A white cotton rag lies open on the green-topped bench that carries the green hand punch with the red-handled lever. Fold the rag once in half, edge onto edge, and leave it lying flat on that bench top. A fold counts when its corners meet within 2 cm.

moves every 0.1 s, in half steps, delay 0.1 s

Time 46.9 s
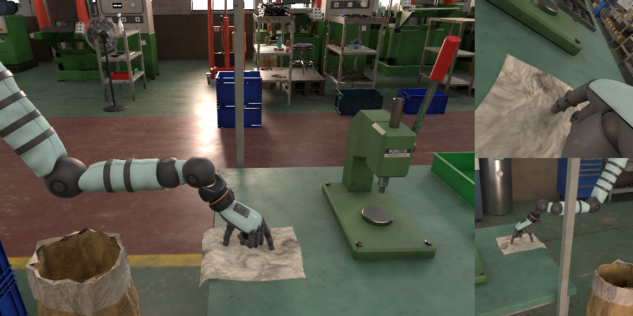C525 R507645431501600500597499477072t515487622i526605624m505544575r489540566l473537560e398599438

R532508501t501504500i500498500
R523508500500498500500t501505501i500497501
R496508501i500496501
R473508501t500504502i499495502
R473508501i500494501
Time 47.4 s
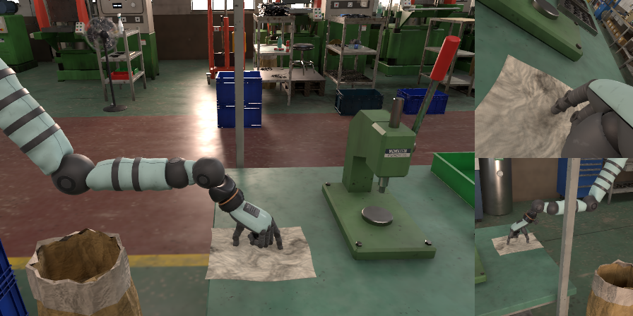C525 R513645431501600500598499478068t516490623i526603625m505544575r489540566l473537560e403597437

Ri499494501
Rt499500499i499494501
hold
Rt499500500i499495502
Rt500501501i499494502
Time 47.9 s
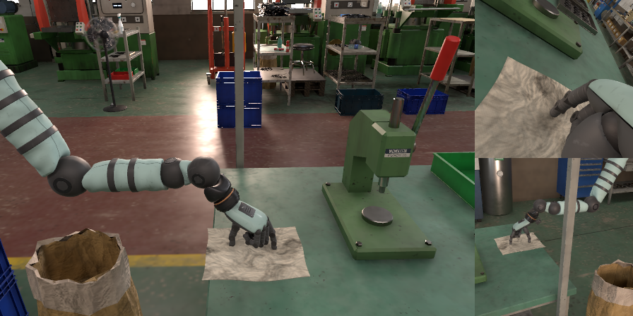C525 R510645431502600500598499478065t515491623i525598626m505544575r489540566l473537560e400598437

Ri499493502
Rt500501500
Ri499495501
Ri499496501
Ri500497500
Ri500498500
Ri500499500
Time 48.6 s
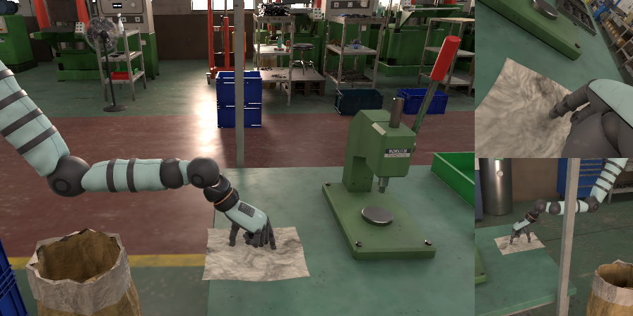C525 R510645431502600500598498478064t515491623i525597627m505544575r489540566l473537560e400598437

hold
hold
hold
hold
hold
Rt501500500i500499500
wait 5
Ri500498500
hold
Ri500497501
hold
Ri499496501
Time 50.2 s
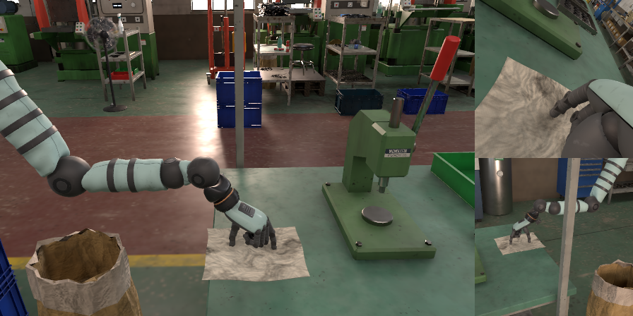C525 R510645431502600500598498478064t516492623i525598626m505544575r489540566l473537560e400598437

hold
R496510499499500503500
hold
Ri500496501
Rt500501500
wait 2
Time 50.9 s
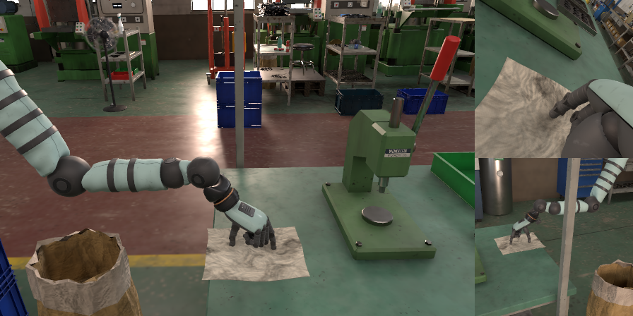C525 R510645430502600500598498478064t516492623i525597627m505544575r489540566l473537560e400598437

hold
Rt499500500
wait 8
Ri500497500
hold
hold
Ri500497501
hold
Ri500496501
hold
hold
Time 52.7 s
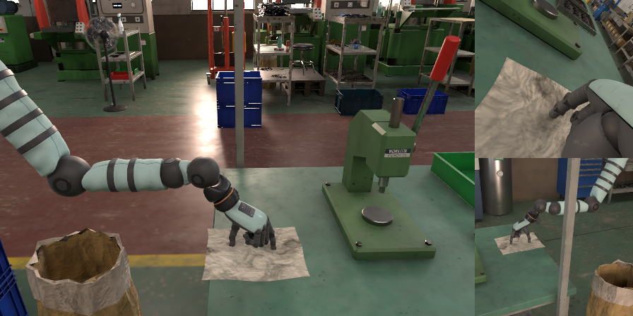C525 R510645430502600500598498478064t515492623i525596627m505544575r489540566l473537560e400598437

hold
Ri500496501
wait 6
Ri500497500
hold
hold
hold
hold
Ri500496501
hold
Ri499495501
hold
Ri499494501
hold
hold
hold
Rt500501500
